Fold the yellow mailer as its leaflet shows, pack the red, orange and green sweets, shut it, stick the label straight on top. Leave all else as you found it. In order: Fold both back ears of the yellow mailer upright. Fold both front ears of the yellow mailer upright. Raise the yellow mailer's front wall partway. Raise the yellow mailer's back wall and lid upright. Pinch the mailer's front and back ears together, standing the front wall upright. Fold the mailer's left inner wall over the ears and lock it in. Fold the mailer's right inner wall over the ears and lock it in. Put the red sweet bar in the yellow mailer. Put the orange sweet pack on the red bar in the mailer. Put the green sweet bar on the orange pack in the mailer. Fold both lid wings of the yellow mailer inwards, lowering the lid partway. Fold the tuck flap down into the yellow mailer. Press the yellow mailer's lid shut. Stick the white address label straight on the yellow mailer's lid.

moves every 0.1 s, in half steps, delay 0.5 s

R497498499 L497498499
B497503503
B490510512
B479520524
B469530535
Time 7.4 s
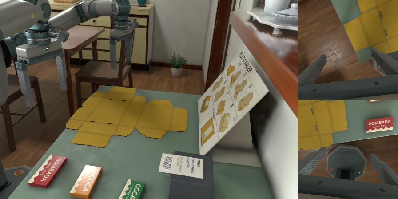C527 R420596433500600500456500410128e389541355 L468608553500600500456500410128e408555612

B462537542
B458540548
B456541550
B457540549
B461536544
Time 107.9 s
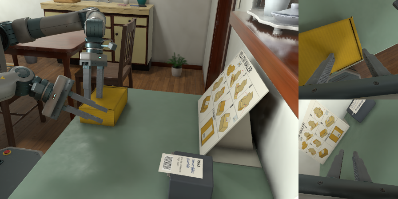C527 R470608422592540501462586465026e350581360 L448617473498594466467468411079e427558578

R593504399527522477500e538614540
R588504404525522478500e542614549
R562506428519516485500e534586542
Re523548527
L496506502498500501500
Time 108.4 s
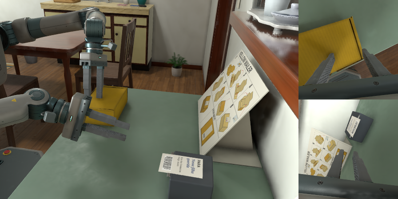C527 R490609401596527493472595487026e353592363 L448617473498594466467468411079e427557578

hold
R501496502499502498500
hold
hold
hold
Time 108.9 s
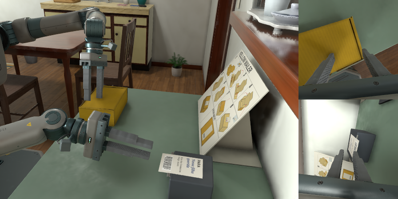C527 R503610386597518485482598503026e358607369 L448617473498594467467468411080e427557578

R505522502e507530515 L497478503
R514544502e513548525 L500450504499500503500
R534550498 L511428515503496503500
R550534495 L525424526508492503474
R548514494 L539432539512488503500
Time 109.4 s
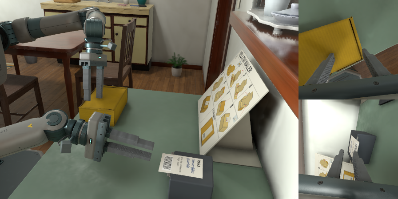C527 R504610385597518484483598503026e358607369 L448617473499594467466468411080e427557578

R536504497500500500488 L548442549517486503460
R517492499 L554448553519486504473
R506484499500500500486 L555450554521486504462
R500478500 L555452554521484504500
R498476501 L552452553519484503500e488466464
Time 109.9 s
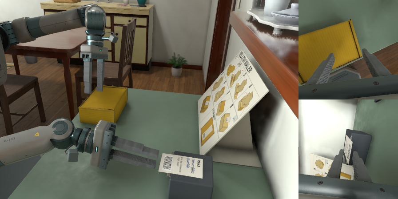C527 R510617385597518484483598503026e363614375 L450607475498595469469470410063e426551577

R498482501 L537466538513488501500
R496482502
R486450504e500470489 L505492511
R476416506e494456481 L500496504502500499500
R478420505e496454482
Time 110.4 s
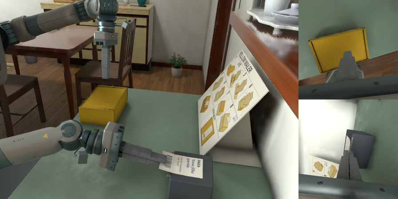C527 R513616384597518485483598503000e365612376 L461597486497598482480482404000e424544572

R485450507e499476492
Re502492499
L499500503
hold
hold
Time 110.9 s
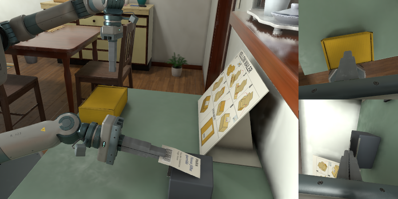C527 R511607384597517484483598503000e364606373 L465594489498599486483486402000e423542571

hold
hold
hold
R496496502
hold
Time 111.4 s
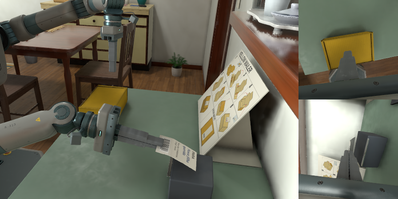C527 R510603385597518484482598503000e364605372 L465594489498599487483486402000e423542570

hold
hold
hold
R475498537
R449498573
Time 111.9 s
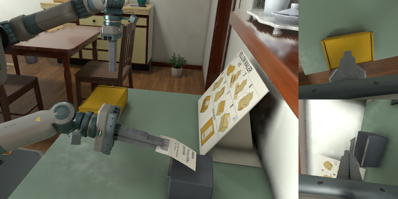C527 R510603385597518484483598503000e364605372 L465594489498599487483486402000e423542571

R429496602e483526497
R422494609e486522498
R421496612e492536508
R420498615e499550518
R420498615e504554524
R419496613e511542526
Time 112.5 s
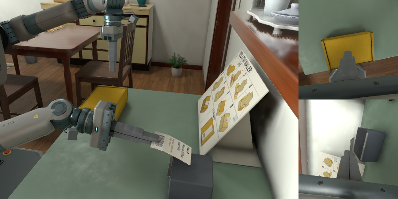C527 R504603393597518484482598503000e361608371 L465594489498599487483486402000e423542571

R420496615e518548536
R419496613e523556547
R420498615e530556552
R421498612e535546554
R421498612e541538558
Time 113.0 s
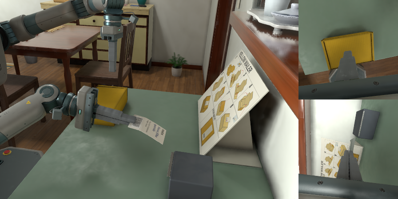C527 R488603416597518485482598503000e361616374 L465594489498599487483486402000e423542570

R421498614e546534565
R420498615
R420496615e551556600
R420496615500502500500e552564612
R420498615e548576632
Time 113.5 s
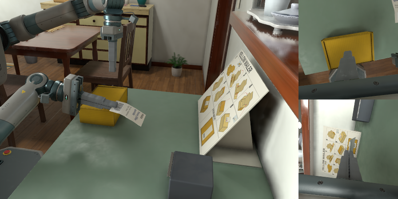C527 R472603438597518484483598503000e366625383 L465594489498599487483486402000e423542570

R422500616e540582649
R427506616e522596668
R448524615e494610678
R472540609e466612669
R488538577e461582620
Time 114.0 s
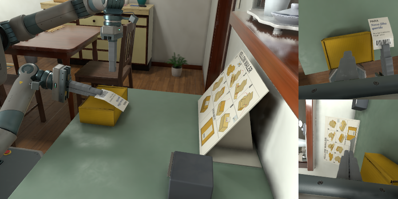C527 R456603461597518484483598503000e376636402 L465594489498599487483486402000e423542570

Re474546564
R498506514
hold
hold
hold
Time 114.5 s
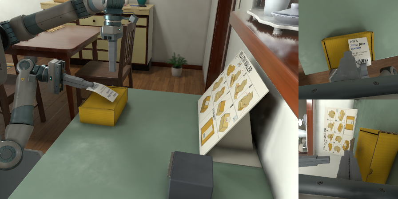C527 R447608483597518484482598503000e375656435 L465594490498599487483486402000e423542570

R498498501
hold
R499500498
hold
hold
